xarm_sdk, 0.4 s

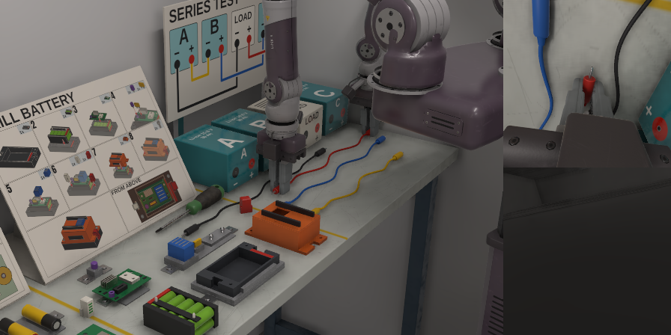R 449 -220 13, 1 -10 -100, -98 -21 1, 12. L 361 188 12, 0 0 -100, 98 22 0, 12. Base. Camera -736 1294 744, 67 -62 -40, -68 -74 1
right.set_servo_cartesian([448.6, -219.5, 13.4, 179.4, -5.5, -77.6])
right.set_gripper_position(112)
left.set_servo_cartesian([360.9, 187.8, 12.1, -179.9, 0.1, 102.5])
left.set_gripper_position(112)
base.move(0.0, 0.0, 0.0)

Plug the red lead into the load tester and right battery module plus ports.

right.set_servo_cartesian([449.0, -217.0, 33.3, 179.2, -5.0, -70.8])
right.set_gripper_position(0)
left.set_servo_cartesian([361.4, 182.9, 46.2, -179.8, 0.1, 95.7])
left.set_gripper_position(4)
base.move(0.1, 0.0, 0.0)
